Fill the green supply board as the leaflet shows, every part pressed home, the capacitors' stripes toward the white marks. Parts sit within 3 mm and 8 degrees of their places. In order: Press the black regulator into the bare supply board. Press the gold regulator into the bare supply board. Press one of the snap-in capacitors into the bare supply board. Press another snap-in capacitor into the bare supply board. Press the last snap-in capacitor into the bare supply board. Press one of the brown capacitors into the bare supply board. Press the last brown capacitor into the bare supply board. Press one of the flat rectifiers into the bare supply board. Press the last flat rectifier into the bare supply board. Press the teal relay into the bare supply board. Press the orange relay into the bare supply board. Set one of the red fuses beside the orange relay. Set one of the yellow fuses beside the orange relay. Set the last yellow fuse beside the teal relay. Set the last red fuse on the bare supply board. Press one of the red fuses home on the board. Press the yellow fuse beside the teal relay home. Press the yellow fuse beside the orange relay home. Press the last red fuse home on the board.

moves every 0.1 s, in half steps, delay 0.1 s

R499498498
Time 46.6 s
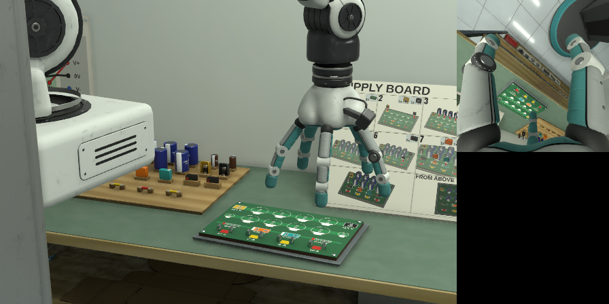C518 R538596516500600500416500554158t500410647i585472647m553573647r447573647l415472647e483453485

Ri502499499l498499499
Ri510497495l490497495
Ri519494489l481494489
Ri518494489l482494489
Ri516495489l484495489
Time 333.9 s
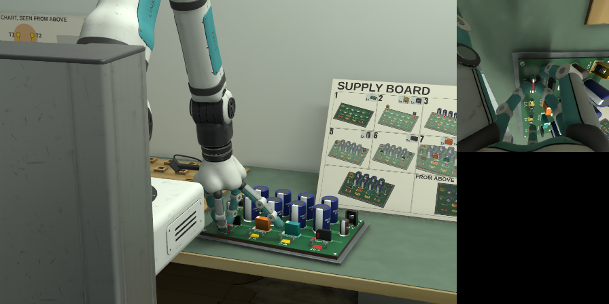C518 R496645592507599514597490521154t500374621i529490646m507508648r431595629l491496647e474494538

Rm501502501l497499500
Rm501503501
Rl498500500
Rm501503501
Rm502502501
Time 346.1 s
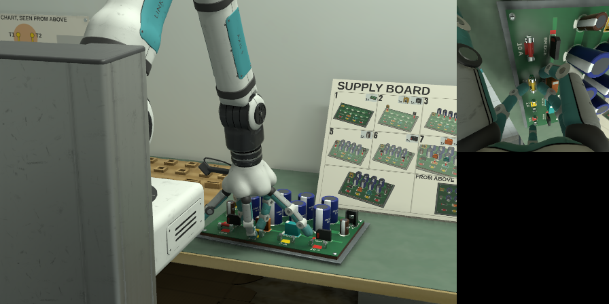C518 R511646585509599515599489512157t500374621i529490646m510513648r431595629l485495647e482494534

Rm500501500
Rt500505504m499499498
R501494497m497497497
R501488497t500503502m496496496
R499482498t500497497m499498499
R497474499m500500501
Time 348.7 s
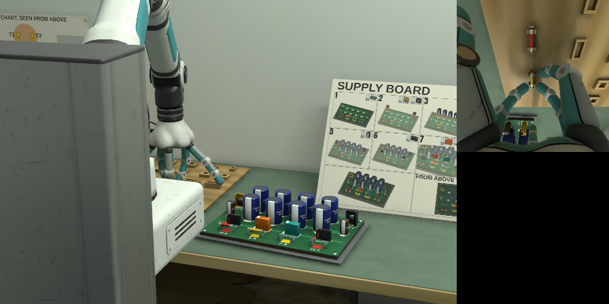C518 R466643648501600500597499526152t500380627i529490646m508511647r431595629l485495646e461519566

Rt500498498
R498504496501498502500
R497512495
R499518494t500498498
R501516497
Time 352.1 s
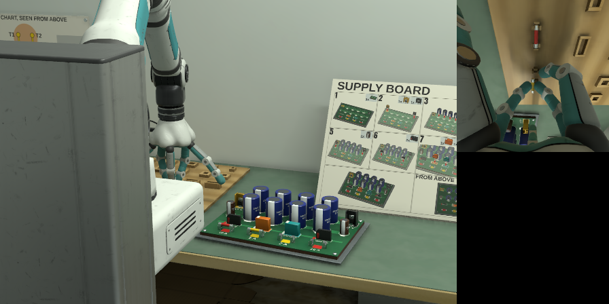C518 R468640645500600500596500527152t500375622i529490646m506507648r431595629l491496648e462515563

R576464411505504497500
R581484404505504497500
R583494403507504496500
R583498403507502496500
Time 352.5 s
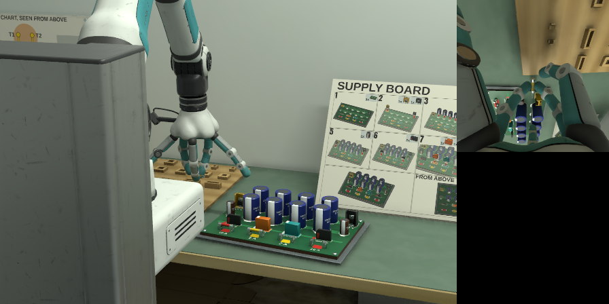C518 R483632627502600505597497524152t500375622i529490646m506507648r431595629l491496648e467501549

R582498401505502497500
R582498401504504495500
R583498403506504495500
R583500403507504496500
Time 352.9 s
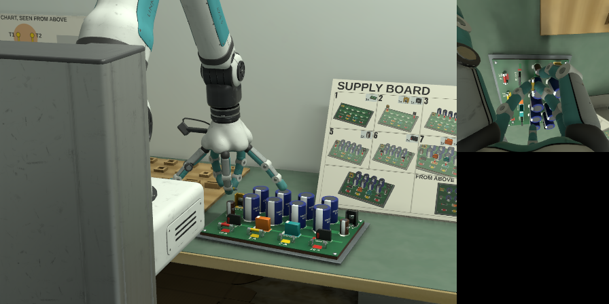C518 R501632606505599510597493522152t500375622i529490646m506507648r431595629l491496648e474493537

R581504404505504497500
R576514411504504495500
R567526420504502495500
R546540445504502498500
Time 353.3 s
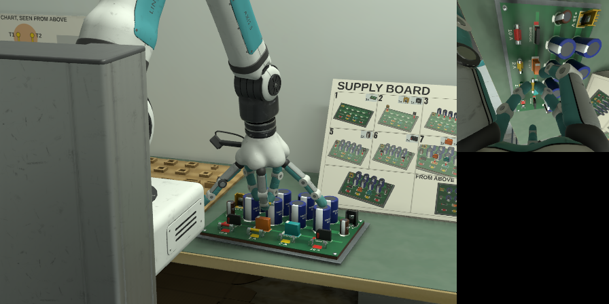C518 R519633586507599515598490519152t500375622i529490646m506507648r431595629l491496648e480489526

R526546468
R511536486
R502520495
hold
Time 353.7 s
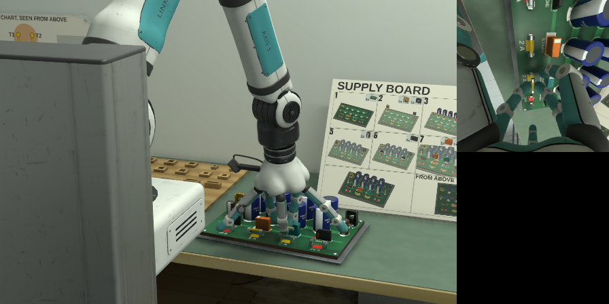C518 R526642578508598517598489518152t500375622i529490646m506507648r431595629l491496648e488493528

hold
hold
R500504500
R501508502501500497500
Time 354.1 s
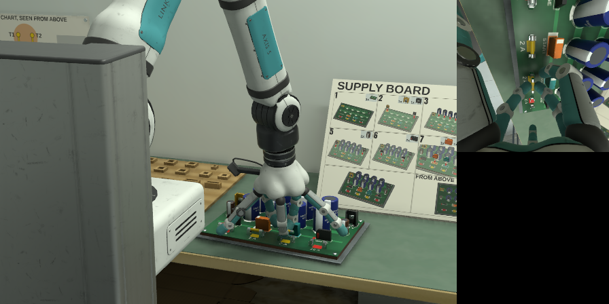C518 R526643578508598517598489518152t500375622i529490646m506507648r431595629l491496648e488493528

R500508500
R499506498
R501504497
R501504497
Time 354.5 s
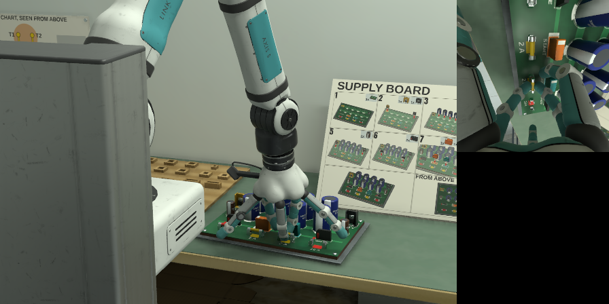C518 R526645578510598517598487518152t500375622i529490646m506507648r431595629l491496648e489494530

hold
R499500498
hold
hold
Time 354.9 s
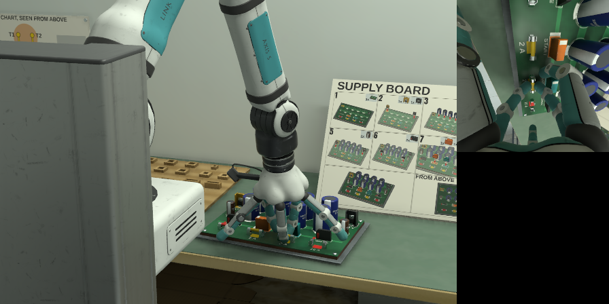C518 R526646578510598517598487518152t500375622i529490646m506507648r431595629l491496648e489494530

Rt500499499m502502501l497499500
hold
Rm502502500
Rm501502500l498499501
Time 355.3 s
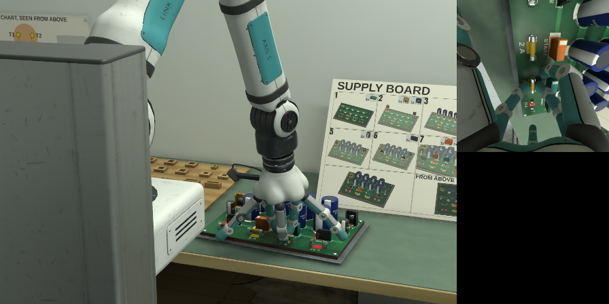C518 R526646578510598517598487518154t500374621i529490646m507509648r431595629l489496648e489494530

Rm501503501l499500500
Rm501503500l498500500
Rl498500500
Rm501502500l498500500
Rm500501500
Rm500500499l499500499
Rl500500499
hold
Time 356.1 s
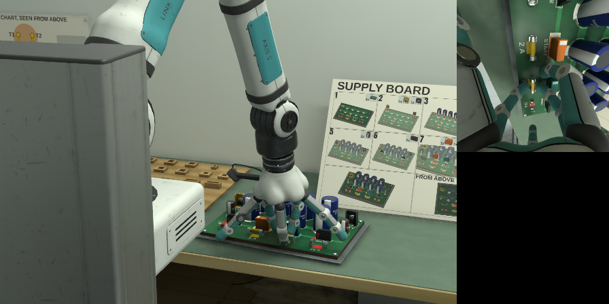C518 R526646578510598517598487518156t500374621i529490646m508512647r431595629l486495647e489494530

Rt500504504
R501494497
R501488497
R499480498
R497472499
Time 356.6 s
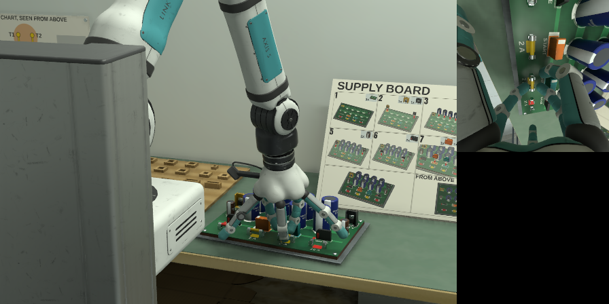C518 R526644578510598517598487518154t500378625i529490646m509512647r431595629l487495647e489494530

R492452506498500501500t500499499
R481434519
R457446543498498501500
R432468564496498502500
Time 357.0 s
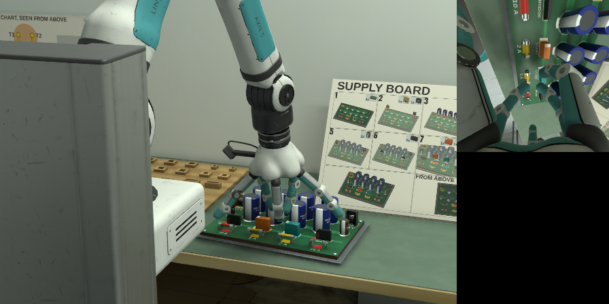C518 R523633581509598516598488518154t500377625i529490646m509512647r431595629l486495647e483489525

R416486582495498503500
R407496591493498504500
R405500592494496505500
R405500592496496505500
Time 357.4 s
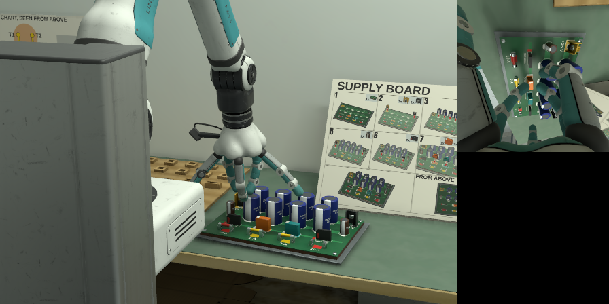C518 R504631600507599511597490520154t500377624i529490646m509512647r431595629l487495647e475490531

R405500592496498505500
R405498592496498505500
R407498591496496505500
R407500591496496505500
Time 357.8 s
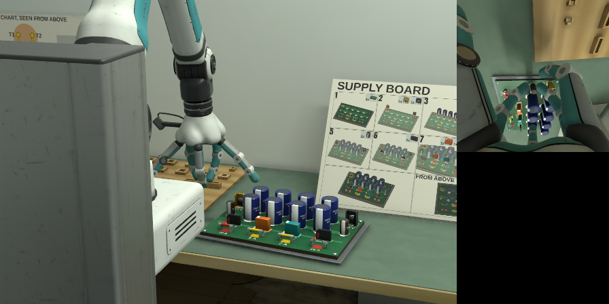C518 R483631620505600507597494522154t500377624i529490646m509512647r431595629l487495647e467496543

R407500591496498505500
R407502591496498505500
R408512588495496503500
R414526583495496503500
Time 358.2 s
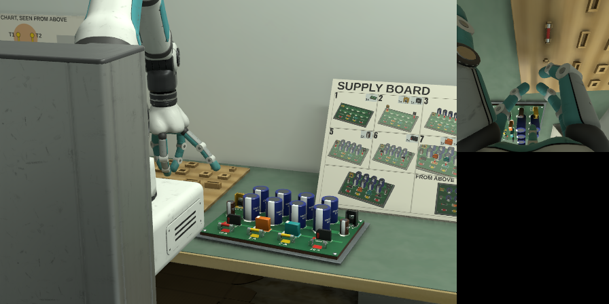C518 R460632643502600502597497525154t500377624i529490646m509512647r431595629l487495647e457510559

R433542566497498504500
R456550545
R480538522501500502500
R496520505
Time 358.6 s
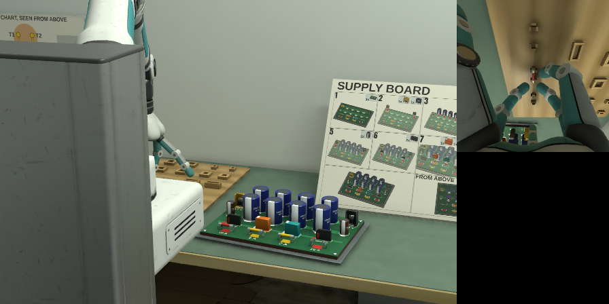C518 R449641654501600499597499526154t500377624i529490646m509512647r431595629l487495647e453522567

R501506497
hold
hold
hold
R503504496501500502500t500498498
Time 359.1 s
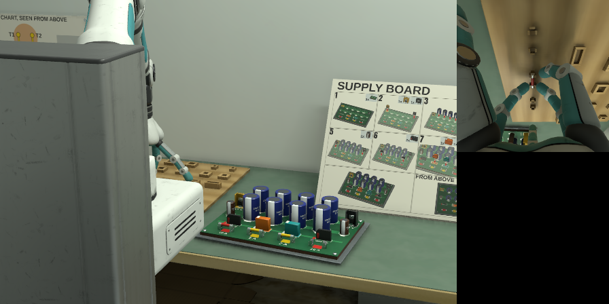C518 R448643654501600500597499526154t500377624i529490646m509512647r431595629l487495647e452524569

R503510496
R503516496t500498498
R501516497t500498498
R501510497
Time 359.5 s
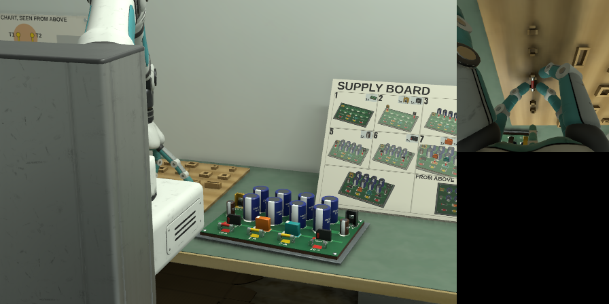C518 R449646654500600500597500526156t500375622i529490646m509512647r431595629l487495647e452525569

R501504497
Rt500501501
hold
hold
Rt500499500m498498500l503501500
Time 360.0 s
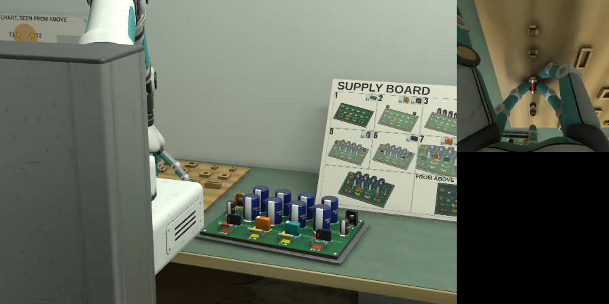C518 R449648654500600500597500526156t500375622i529490646m509512647r431595629l487495647e452526570

hold
Rm498498500
Rt500501500m498497500l503501500
Rt500500501l503501500
Rt500499499
